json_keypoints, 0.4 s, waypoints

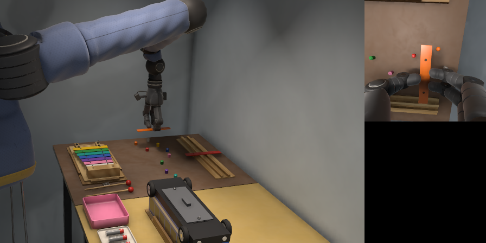R 848 34 79, -1 -2 -100, 49 87 -2, 15, tips 0 -21 159, 15 17 161, -15 17 160. Base. Camera -525 -1239 719, 74 60 -31, 65 -76 6
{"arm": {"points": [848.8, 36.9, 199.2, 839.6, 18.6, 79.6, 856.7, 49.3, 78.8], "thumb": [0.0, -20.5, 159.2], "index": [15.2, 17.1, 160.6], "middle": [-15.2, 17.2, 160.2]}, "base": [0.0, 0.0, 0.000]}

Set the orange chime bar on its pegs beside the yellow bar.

{"arm": {"points": [727.7, 120.4, 198.0, 719.5, 106.2, 78.7, 729.2, 123.9, 77.6], "thumb": [0.0, -12.0, 154.6], "index": [15.2, 9.7, 157.1], "middle": [-15.2, 10.8, 157.3]}}
